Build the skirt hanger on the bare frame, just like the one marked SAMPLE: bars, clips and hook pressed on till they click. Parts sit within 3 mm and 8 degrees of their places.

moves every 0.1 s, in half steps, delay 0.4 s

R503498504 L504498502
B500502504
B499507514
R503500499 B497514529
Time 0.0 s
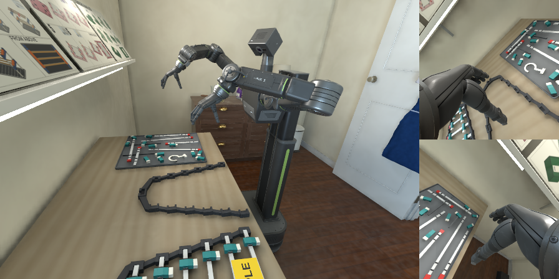C525 R450548529500600500401500486081t513490603i518589604m503590605r489590602l476588586e510503600 L500563432500600500599500514081t513510603i518411604m503410605r489410602l476412586e587529396

B496521543
B495526554
B494531562
B493534569
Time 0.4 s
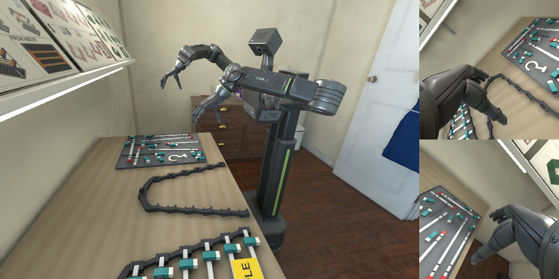C525 R450548524500600500401500484081t513490603i518589604m503590605r489590602l476588586e509503597 L503563428500600500599500517081t513510603i518411604m503410605r489410602l476412586e590529395

B493535572
L504498502 B492534573
B492533570
B493531564
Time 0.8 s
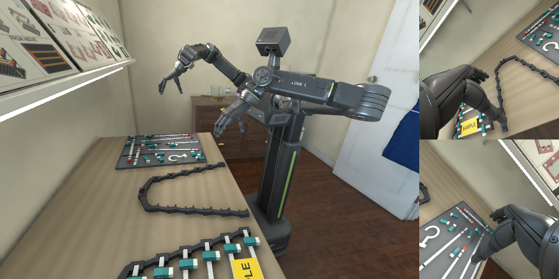C525 R457548488500600500406500467081t513490603i518589604m503590605r489590602l476588586e503503573 L525563402500600500594500533081t513510603i518411604m503410605r489410602l476412586e614529386

B495527554
B496521543
B498515531
B499508517
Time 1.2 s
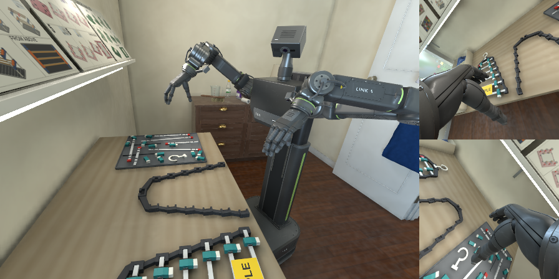C525 R474548445500600500415500447081t513490603i518589604m503590605r489590602l476588586e500503538 L559563377500600500585500553081t513510603i518411604m503410605r489410602l476412586e650529380

hold
hold
hold
hold
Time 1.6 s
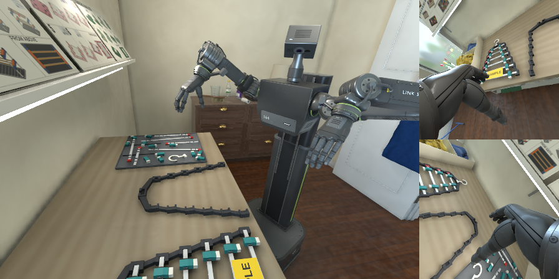C525 R487548424500600500422500438081t513490603i518589604m503590605r489590602l476588586e503503517 L580563366500600500578500563081t513510603i518411604m503410605r489410602l476412586e672528380

hold
hold
hold
hold
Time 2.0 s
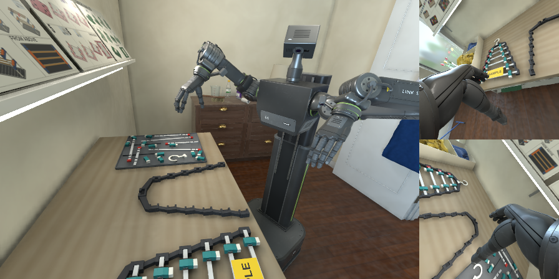C525 R487548424500600500422500438081t513490603i518589604m503590605r489590602l476588586e503503515 L580563366500600500578500563081t513510603i518411604m503410605r489410602l476412586e674528380

hold
Rr500499500
Ri501500500m501500500r500483501l501493503
Ri502500500r501456489l503469505
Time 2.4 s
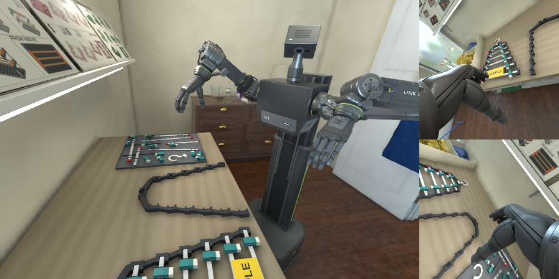C525 R487548424500600500422500438081t513490603i518589604m503590605r489590602l476588586e503503515 L580563366500600500578500563081t513510603i518411604m503410605r489410602l476412586e674529380

Rm502500500r502446464l506449489
Rr502463455l505453465
Rr501486465l504475460
Rl501496474
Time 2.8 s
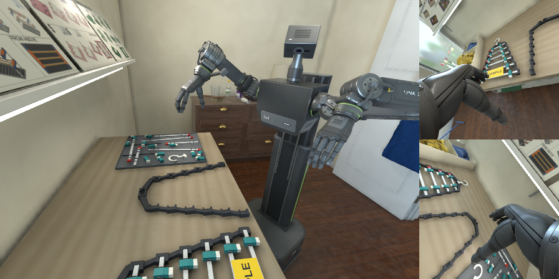C525 R487548424500600500422500438081t513490603i518589604m504590605r489580603l477584588e503503515 L580563366500600500578500563081t513510603i518411604m503410605r489410602l476412586e674529380

Rr500500496l500501493
Rt500502501i500495501m500497500r500500498l500501497
R498500508500498500500t500508501i500489501m500492500l500500498 L503498499
R494500520500494500500t500511501i500486501m500488500 L506498494e503496504
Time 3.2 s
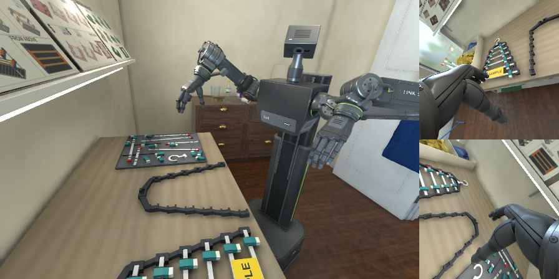C525 R487548424500600500422500438081t513490603i520589604m505590605r491534559l482532555e503503515 L580563366500600500578500563081t513510603i518411604m503410605r489410602l476412586e674529380

R482510543500486500500t500512501i500488500m500488500 L512498477e508498506
R470522570500478500500t500512500i500489500m500488500 L519498460e513500509
R455546603500468500500t500512500i500489500m500488500 L529498441e517504511
R445568625500460500500t500511500i500489500m500488500 L536498428e517508511
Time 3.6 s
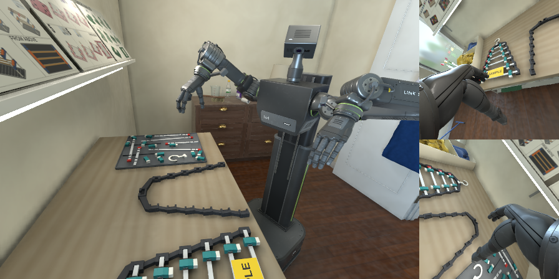C525 R487548424500600500422500437076t513494604i520581606m505585605r491534556l482533550e503503515 L580563365500600500578500563081t513510603i518411604m503410605r489410602l476412586e674529380

R438586639500454500500t500512500i500488500m500488500 L535498430
R435596644500452500500t500511500i500494500m500489500 L529498441
R434600646501452498500t500509500i500495500m500495500 L521498461
R434602646501452498500t500503500m500496500e525598615 L514500478
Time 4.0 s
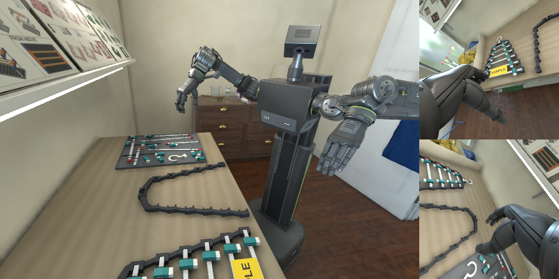C525 R481554437500600500433500426047t513509605i520567606m505569605r491534556l482533550e499508528 L584563357500600501578500563081t513510603i518411604m503410605r489410602l476412586e676530381

R434602646500452500500m500499500e533588596
R436602647500452500500t501509498i500494499m500494499r500500499l500500499e534576577
R436600647502452501500t500502500i500499500m500499500r500500499l501500500e531560557 L502498501
R434600646502452501500r500501500e523542537
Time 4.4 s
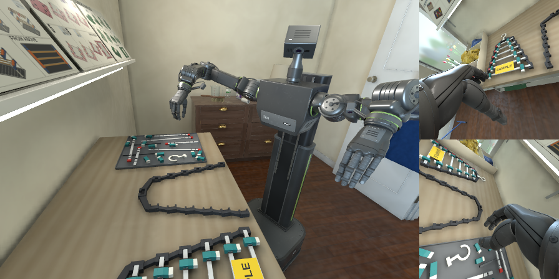C525 R469571462500600500457500410025t513520605i520558606m505558605r491534556l482533550e497527553 L588563347500600501578500563081t513510603i518411604m503410605r489410602l476412586e678531383

R435600644501450503500r500500501l500500501
R436600643501450503500
R441600634501454503500
R447598617501460503500
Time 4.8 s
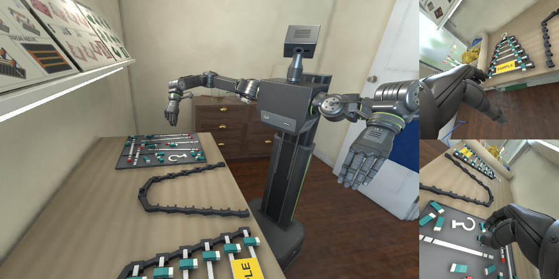C525 R458589488501600500485500401017t513525604i520554605m505555605r491534555l482533550e503541569 L589563346500600500578500563081t513510603i518411604m503410605r489410602l476412586e678531383

R459588589501468503500
R473572560502478501500
R486548531502488501500
R496528512502494501500
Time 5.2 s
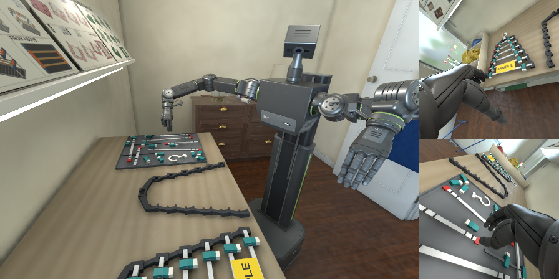C525 R446607513501600499513499401021t513522605i520556606m505556605r492534556l482533550e504546570 L589563346500600500578500563081t513510603i518411604m503410605r489410602l476412586e678531383

hold
hold
hold
hold
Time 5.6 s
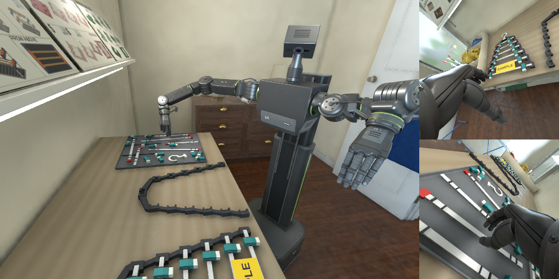C525 R441619524501600499525499403021t513522605i520556606m505556605r492534556l482533550e499549563 L588563346500600500578500563081t513510603i518411604m503410605r489410602l476412586e678531383

hold
hold
L504498500
L506498501
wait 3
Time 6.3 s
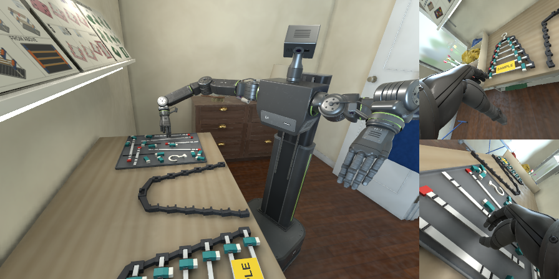C525 R441620523500600500526500403021t513522605i520556606m505556605r492534556l482533550e499550562 L589563346500600500578500563081t513510603i518411604m503410605r489410602l476412586e678531383

R504502497 L502500501
R505508496
R505520496
R503528495501500503500
R502526496
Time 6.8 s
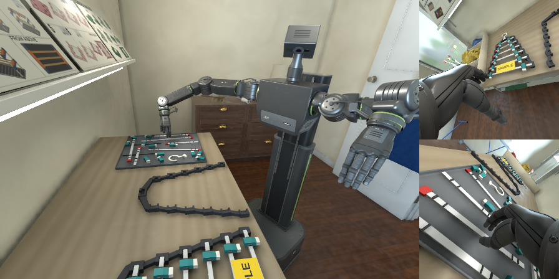C525 R441620523500600500526500403021t513522605i520556606m505556605r492534556l482533550e499550562 L589563346500600500578500563081t513510603i518411604m503410605r489410602l476412586e679530383

R503516499t500504500i500497500m500497500
Rt500506500i500494500m500495500
R502502501t500506500m500495500
Rt500506500i500494500m500495500
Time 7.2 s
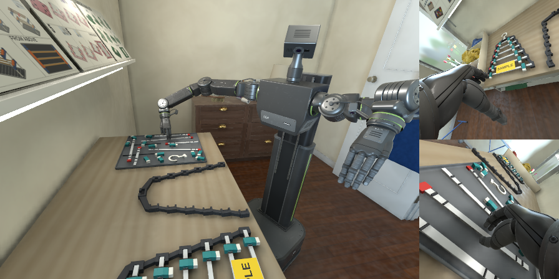C525 R442624523500600500526500403021t513522605i520556606m505556605r492534556l482533550e498551562 L589563346500600500578500563081t513510603i518411604m503410605r489410602l476412586e678530383

Rt500505500i500494500m500495500
Rt500501500i500499500m500494500
Rt500505499i500497499m500498499r500500499l501500499
Rt500505498r500500498
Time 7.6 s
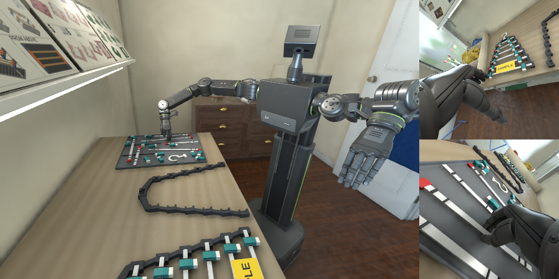C525 R442626522499600500526501403011t513528605i520551606m505552605r492534556l482533550e498552561 L589563346500600500578500563081t513510603i518411604m503410605r489410602l476412586e678530383

Rm500500499l501500498
R502494501r500501498
R503484499
R508460493500502500500
R517440482500508500500
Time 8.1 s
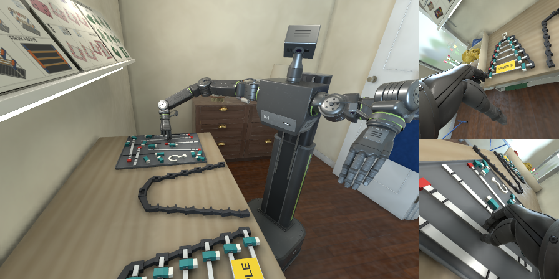C525 R442626522499600500526501403009t513528605i520549606m506550606r492534555l482533550e498552561 L589563346500600500578500563081t513510603i518411604m503410605r489410602l476412586e678530383

R535436460498518499500
R554448436500528500500
R575468410500538500500
R587484395500546500500
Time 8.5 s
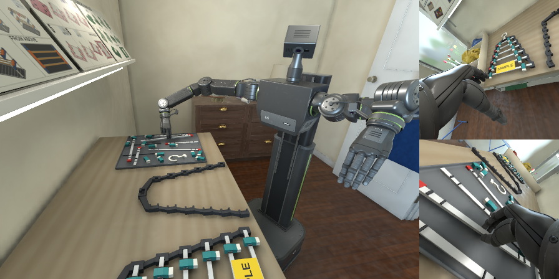C525 R442622522500600500525501403009t513528605i520549606m506551606r492534553l482533548e499551562 L589563346500600500578500563081t513510603i518411604m503410605r489410602l476412586e678530383

R593494388498550499500
R593496388497548501500
R588496397496544500500t501504499i499497499m500497499l500500499
R583496403496540500500
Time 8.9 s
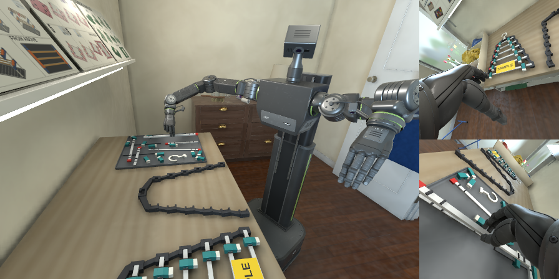C525 R452614510499600502507502400009t513528605i520549606m506551606r492534553l482533548e505548571 L589563347500600500578500563081t513510603i518411604m503410605r489410602l476412586e678530383

R577498410496540498500
R575498410498540499500
R575498409498540499500
R577498405498542499500e449488421
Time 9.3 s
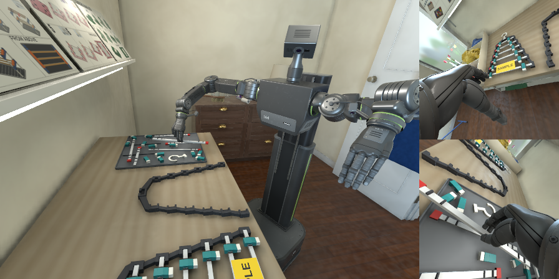C525 R467613491499600502478502402009t513528605i520549606m506550606r492534553l482533548e508549574 L589563346500600500578500563081t513510603i518411604m503410605r489410602l476412586e678530383

R584498397498546499500e437490392
R593498388500550500500e433496354
R598498380497554501500e439504321
R601498377497556501500e454500297
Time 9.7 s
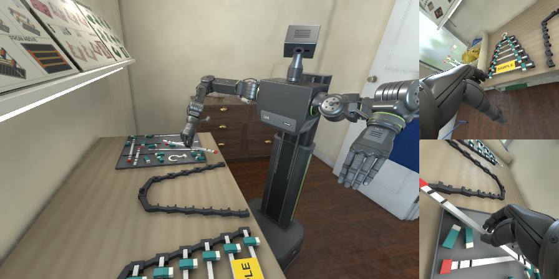C525 R481613474500600502456502410009t513528605i520549606m506550606r492534553l482533548e502548568 L589563346500600500578500563081t513510603i518411604m503410605r489410602l476412586e678530383

R603498378498556499500e480478272
R603498378498554499500e512448260
R602498380500554500500e554426253
R598498382499552502500e588420269
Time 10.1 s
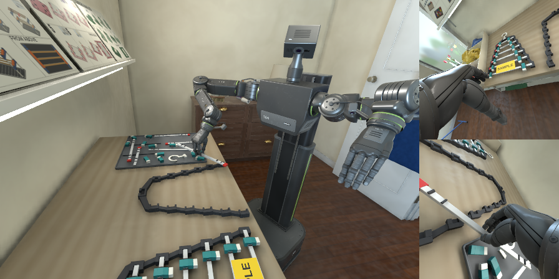C525 R497614454500600502431502428009t513528605i520549606m506550606r492534553l482533548e491547544 L589563346500600500578500563081t513510603i518411604m503410605r489410602l476412586e678531383

R591502392499548502500e606436305
R581506407499542502500e605460348
R561520432498532499500e587490392
R541532456498520499500
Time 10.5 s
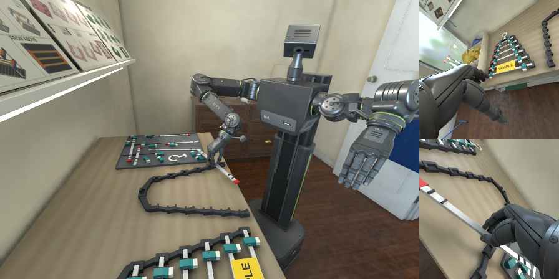C525 R514614432502600501411502455009t513528605i520549606m506550606r492534553l482533548e491540503 L589563346500600500578500563081t513510603i518411604m503410605r489410602l476412586e678530383

R520530479498510499500
R508520493
R502510501
R501504503
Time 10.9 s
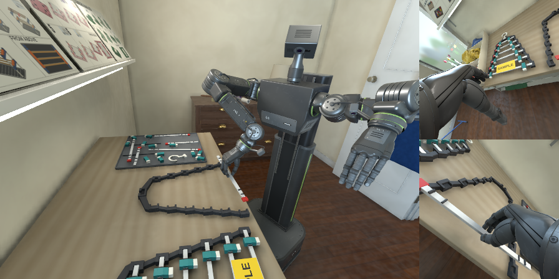C525 R528616416501600501402501478009t513528605i520549606m506550606r492534553l482533548e508532473 L589563346500600500578500563081t513510603i518411604m503410605r489410602l476412586e678531383

hold
hold
hold
hold
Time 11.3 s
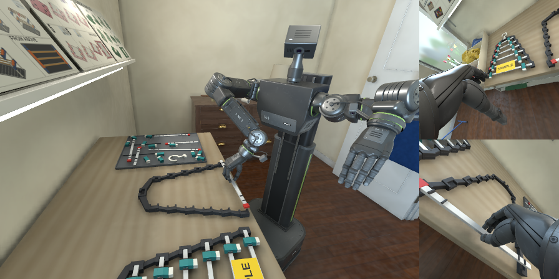C525 R529620414501600501402501481009t513528605i520549606m506550606r492534553l482533548e512535468 L589563346500600500578500563081t513510603i518411604m503410605r489410602l476412586e678531383

hold
R499498506
hold
hold
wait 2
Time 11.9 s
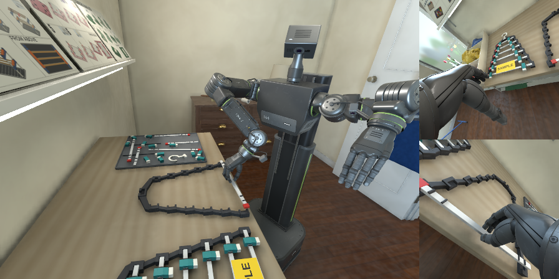C525 R529620414501600501402501481009t513528605i520549606m506550606r492534553l482533548e512535468 L589563346500600500578500563081t513510603i518411604m503410605r489410602l476412586e678531383

R499500502501502503500
R497500501499504506500e516494486
R498500499499506506500
R498498499499506506500e523488483
R499498502502504505500
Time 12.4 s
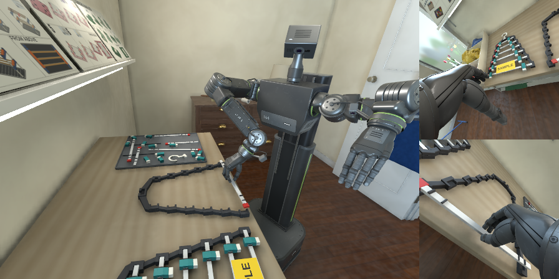C525 R529620414501600501402501481009t513528605i520549606m506550606r492534553l482533548e512535468 L589563346500600500578500563081t513510603i518411604m503410605r489410602l476412586e678531383

R498500504503502504500
R500502504504502502500
R500502504504500502500
R501504503
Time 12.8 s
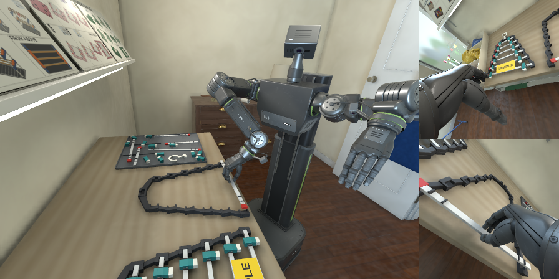C525 R529620414497600500401498484009t513528605i520549606m506550606r492534553l482533548e514534466 L589563346500600500578500563081t513510603i518411604m503410605r489410602l476412586e678531383

R501504503502500501500
R501506503
R501506503
R501504498
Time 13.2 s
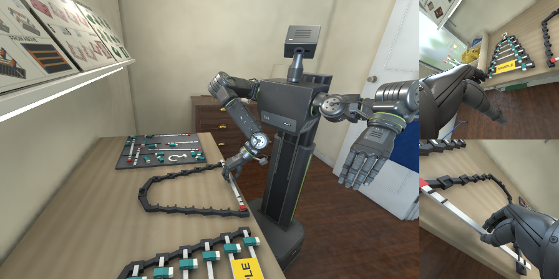C525 R528621414496600503401496484009t513528605i520549606m506550606r492534553l482533548e516533465 L589563346500600500578500563081t513510603i518411604m503410605r489410602l476412586e678531383

R502502496
R501504498498500499500
R501504503496500498500
R500506504494500499500
